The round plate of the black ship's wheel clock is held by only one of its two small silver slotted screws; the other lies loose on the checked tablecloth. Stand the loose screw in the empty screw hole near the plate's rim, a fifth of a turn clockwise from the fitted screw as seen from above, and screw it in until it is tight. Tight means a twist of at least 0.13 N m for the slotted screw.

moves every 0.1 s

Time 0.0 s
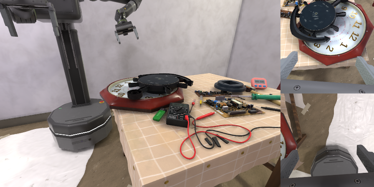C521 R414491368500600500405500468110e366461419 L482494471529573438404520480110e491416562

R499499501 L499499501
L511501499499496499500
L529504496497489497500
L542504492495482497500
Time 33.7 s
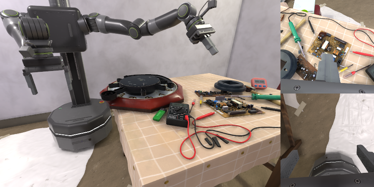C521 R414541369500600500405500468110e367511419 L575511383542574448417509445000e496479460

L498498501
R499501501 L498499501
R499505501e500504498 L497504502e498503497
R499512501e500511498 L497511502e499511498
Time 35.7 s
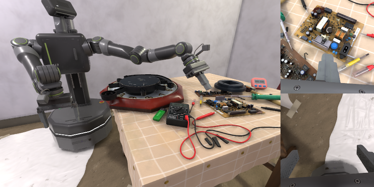C521 R413579368500600500405500468110e366548419 L575549383542575449417509445000e496515460

hold
hold
hold
hold
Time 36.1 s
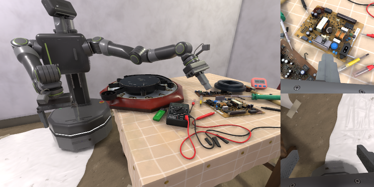C521 R413578368500600500405500468110e366548419 L575548383542574448417509445000e496516460

L495508501
L493516500499500500500
L495519500499500499500
L498516501499500499500
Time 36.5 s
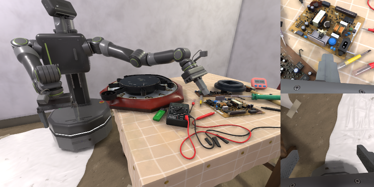C521 R413579368500600500405500468110e366548419 L573555383543574448417509445000e495520461

L498512502499500499500
L498508502
L496504502500500500500
L494500503501500501500
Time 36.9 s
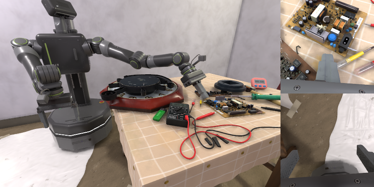C521 R413578368500600500405500468110e366548419 L573559383543573447417509444000e495523462

L492499504503500502500
L491500505504500503500
L490500506505500503500
L490501507505499503500
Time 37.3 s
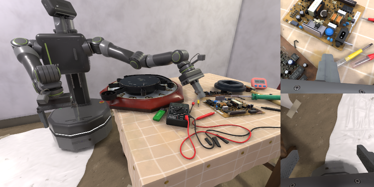C521 R413578368500600500405500468110e366548419 L569559385540578452417509445000e495524462

L492501507504499502500
L494501507503500502500
L496499504
L498497502501500501500
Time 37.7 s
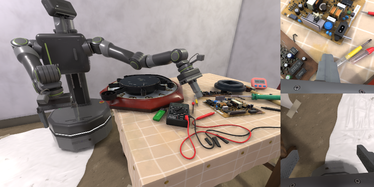C521 R413579368500600500405500468110e366548419 L568559387538581455417508445000e495525463

L499492501
L498486500501501500524
L497486501503506498500
L495490501504511497500
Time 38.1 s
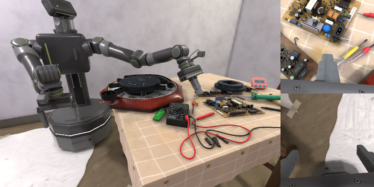C521 R413578368500600500405500468110e366548419 L567555386536582456414511450000e495522462

L493492502505514496500
L493493502505516496500
L493494502505516496500
L492494502506515496500
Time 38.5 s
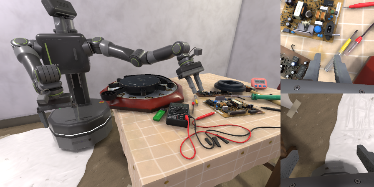C521 R413578368500600500405500468110e366548419 L565553387530584455406520473024e496520462

L492496502506515497500
L493497502505514497500
L494497502504512497500
L495498502503509498500
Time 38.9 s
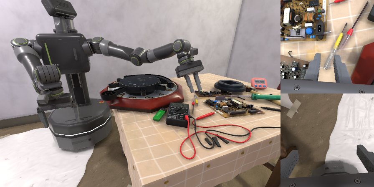C521 R413578368500600500405500468110e366548419 L562552387525586456403525494024e496518461

L496498502502506499500
L497498501501503499500
hold
L498499501500501500500
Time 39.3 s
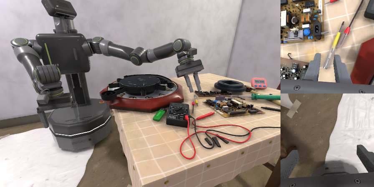C521 R413578368500600500405500468110e366548419 L562552387524587456403526498024e496517461

hold
hold
L497501501502504498500
L496505502504509496500
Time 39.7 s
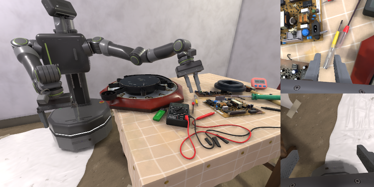C521 R413578368500600500405500468110e366548419 L561553387523587457404527504024e496517460

L497509502504509495500
L498512502503507496500
L499511501502504498500
L501508501
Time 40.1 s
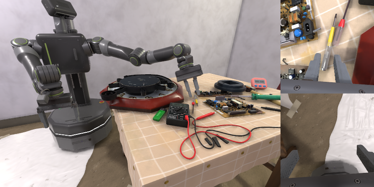C521 R413579368500600500405500468110e366548419 L562558387523588459406531514024e495518459

L501504501
L500502502
L499502502
R500500501 L499502502500500500500
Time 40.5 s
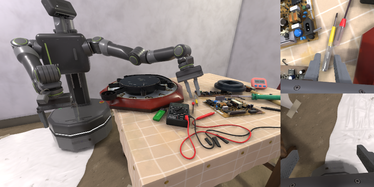C521 R413578368500600500405500468110e366548419 L562559387523588459406531514024e495517458

hold
hold
L499502502500500500492
hold
hold
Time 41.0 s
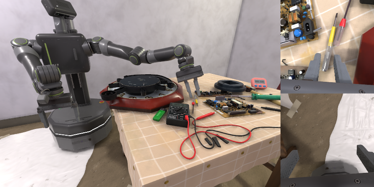C521 R413579369500600500405500468110e367548419 L562559387522588458406530514024e495517458

hold
hold
hold
hold
L499502501
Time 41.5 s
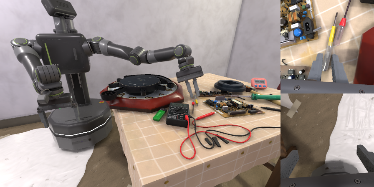C521 R414579369500600500405500468110e367548419 L562559387522588458406530514016e495517458

L500504501
hold
hold
hold
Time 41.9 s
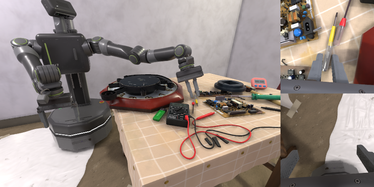C521 R413579369500600500405500468110e367548419 L562559387522588458406530514016e495516458

hold
hold
L499503501500500499497
hold
hold
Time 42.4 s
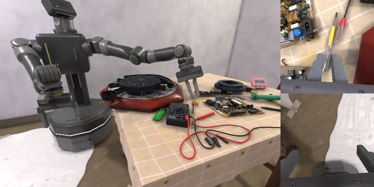C521 R413579369500600500405500468110e367548419 L562559387522588458406530514013e495516458

hold
L499502502500499500497
hold
L498502502500500500497
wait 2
L499498502
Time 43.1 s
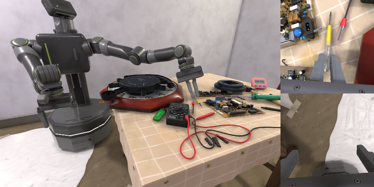C521 R413579369500600500405500468110e367548419 L562559387522588458406531514010e495516458

L499493502
L498485502
L496476503500500499500
L494471505
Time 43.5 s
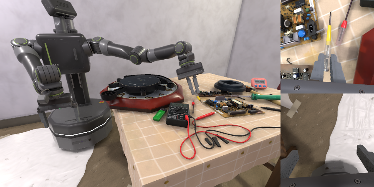C521 R414579369500600500405500468110e367548419 L562554387523588459406531514010e496516459

L494469506
L493471505
L493475505
L495483504
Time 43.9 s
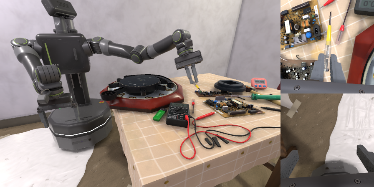C521 R414579369500600500405500468110e367548419 L560542389523588459406531514010e497514461

L497490503
hold
hold
L498498501
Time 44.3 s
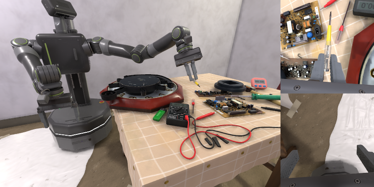C521 R414579369500600500405500468110e367548419 L559540390523588459406531514010e498514462

hold
hold
L493494506
L486488512500500499500
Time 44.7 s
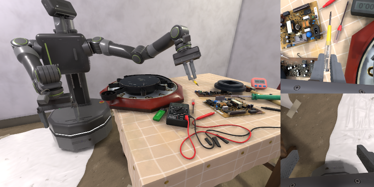C521 R414579368500600500405500468110e367548419 L557538391523588459406531514010e498515463

L478485519500501498500
L471485523500502498500
L468487525501501498500
L467490525501501498500
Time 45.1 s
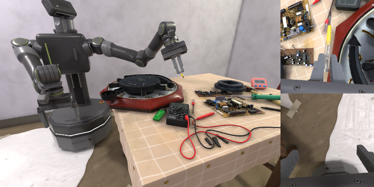C521 R414579369500600500405500468110e367548419 L545532400526587459408535516010e502523476

L466493526501502498500
L467495527501502498500
L467496527501502498500
L467497526501502498500
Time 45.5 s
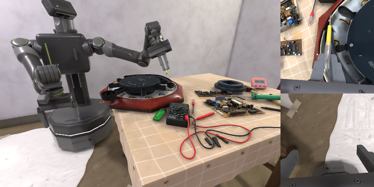C521 R414579369500600500405500468110e367548419 L530531411529587459410539519010e505525490

L472499521501501498500
L480499515
L488499510500501500500
L493499506500501500500
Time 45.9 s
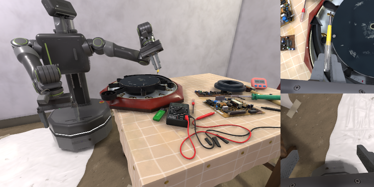C521 R413579369500600500405500468110e366548419 L523530416530586459411540520010e506524498

L496499503
hold
hold
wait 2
R499497501
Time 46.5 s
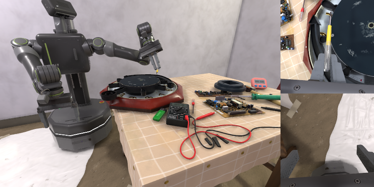C521 R414579369500600500405500468110e367548419 L522531417530587460411540520010e506524499

R499496501
R499494500e500493499 Le498501499
R499493500e500491499 Le498499500
R499491501e500489499 L499500501e498499501
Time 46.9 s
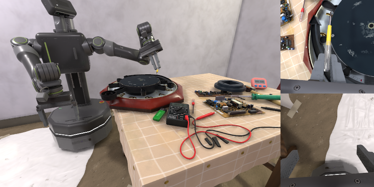C521 R413576368500600500405500468110e367546419 L522530417530587460411540520010e506523499

R499490501e500489499 Le497498502
R500488501e500487499 Le497497501
R499487500e500486499 Le497497501
R499485500e500485499 Le497496502
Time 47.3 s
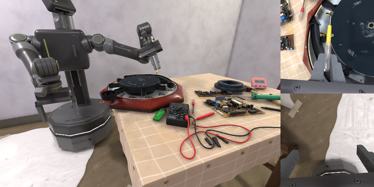C521 R414571369500600500405500468110e367542419 L522531417530587460411540520010e506521501

R499484501e500483499 Le496496502
R499483501e500482499 Le496496502
R499482501e500481499 Le495495502
R499481500e500479499 Le495495502
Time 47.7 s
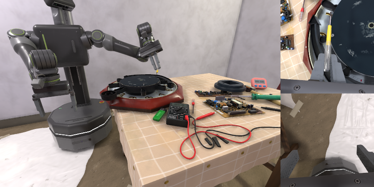C521 R413564369500600500405500468110e367534419 L522531417530587460411540520010e504518503

R499480501e500479499 L499499501e494495502
R499479501e500479499 Le494495502
R499478501e500478498 Le493495502
R499478500e500477498 Le494494501
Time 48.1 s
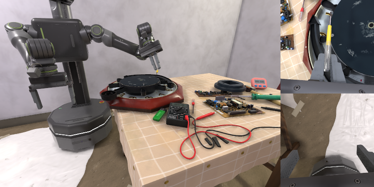C521 R413555369500600500405500468110e367526419 L522531417530587460411540520010e502515505

R499477500e500477498 Le493495501
R499477501e500478498 Le493495501
R499478501e500478498 Le493495501
R500479501e500478499 Le492495501
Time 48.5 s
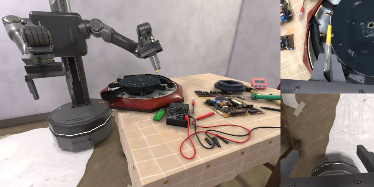C521 R413545369500600500405500468110e367517418 L522531417530587460411540520010e499511506

R500479501e500478499 Le492494500
R499480501e500479499 Le491495500
R499480500e500479499 Le491494500
R499480500e500478498 Le491494500
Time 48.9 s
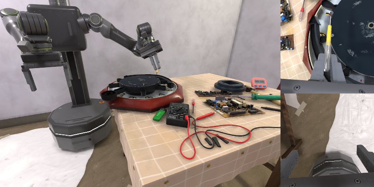C521 R414537369500600500405500468110e367508418 L522531417530587460411540520010e496508507

R499479501e500478499 Le491493500
R499479501e500478499 Le490493499
R499479501e500478499 Le490493499
R498479501e500478499 Le490493499
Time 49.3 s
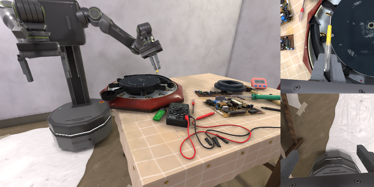C521 R414528369500600500405500468110e367499418 L522531417530587460411540520010e492504508

R498480501e500478499 Le490492499
R499482501e500478499 Le490491499
R499483500e500479499 L499498501e490491498
R499483501e500480499 Le491492498
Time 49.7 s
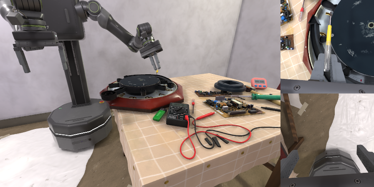C521 R414520368500600500405500468110e366490419 L522531417530587460411540520010e489500508

R499484501e500483499 Le492493498
R499486501e500485498 Le493494497
R499488501e500487498 Le494495497
R499489501e500488498 Le495495497
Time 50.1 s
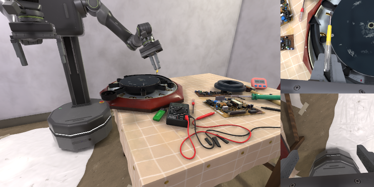C521 R414514369500600500405500468110e366484419 L522531417530587460411540520010e486497508

R499490501e500489498 L499498501e496496497
R499492501e500491498 Le496497497
R499493501e500493498
R499495500e500494498
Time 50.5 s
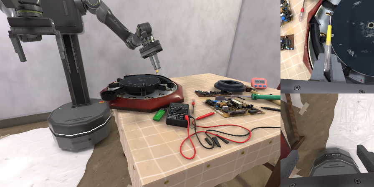C521 R414511369500600500405500468110e367481419 L522531417530587460411540520010e485495508

hold
hold
hold
L492499505500501501500
L485500510499501502500
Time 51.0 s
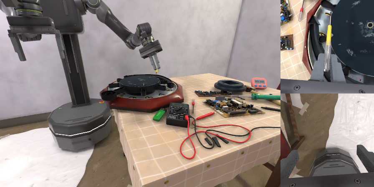C521 R414510368500600500405500468110e367480419 L521531417529587460410539521010e484495509

L478502516498502503500
L474504519497503503500
L472506520497503503500
L473509519498503504500
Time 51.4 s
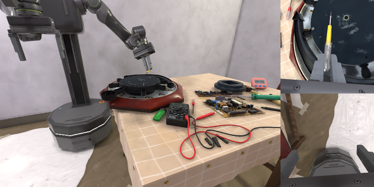C521 R414510368500600500405500468110e367480419 L510533424524586455410536522010e482496520

L479511515
R499499501 L487511510499501501500
L493509505
L497505502
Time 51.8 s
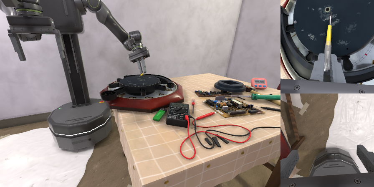C521 R414510368500600500405500468110e367480419 L503538429521586453409534524010e478498526

L499503501
L499502501500500500514
L499500500
hold
